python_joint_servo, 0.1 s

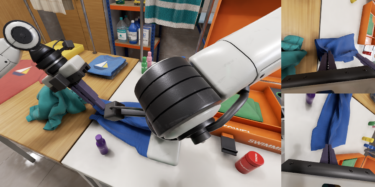R joints 124 19 -102 133 -84 87 41, 340 -95 858, 39 -19 -90, 84 -32 43, 2. L joints 70 39 -52 96 100 -95 -135, 461 104 853, -10 -50 -86, -14 -85 51, 3. Torso joints 202. Base. Head -5 42. Camera 153 -7 1178, 74 -7 -67, -9 -100 0
right.servo_j([2.159, 0.335, -1.773, 2.327, -1.474, 1.525, 0.723])
right.gripper.move(0.002)
left.servo_j([1.217, 0.681, -0.909, 1.670, 1.737, -1.660, -2.359])
left.gripper.move(0.003)
torso.move(0.202)
base.move(0.000, 0.000, 0.000)
head.move(-0.088, 0.734)

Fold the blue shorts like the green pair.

right.servo_j([2.152, 0.295, -1.785, 2.357, -1.496, 1.514, 0.795])
right.gripper.move(0.000)
left.servo_j([1.220, 0.682, -0.926, 1.706, 1.710, -1.677, -2.431])
left.gripper.move(0.000)
